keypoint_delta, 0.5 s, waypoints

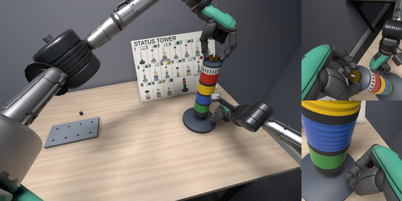R 219 466 381, -34 92 19, 47 -1 88, 0, tips 14 42 123, 17 49 125, 6 45 63, -10 43 56, -22 42 51. L 176 197 408, -1 100 2, -98 -1 21, 27, tips 13 -27 124, 23 -71 125, 6 -67 125, -10 -43 55, -22 -42 51. Base. Head 25 33. Camera 1256, -5 67 74, 100 7 0

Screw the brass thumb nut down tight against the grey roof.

R502515501501500497502500497t504521491i505479489m500500500r500500500l500500500 L501501502514500448488499547t502501500i500503500m500499500r500501501l500502502 B500500500
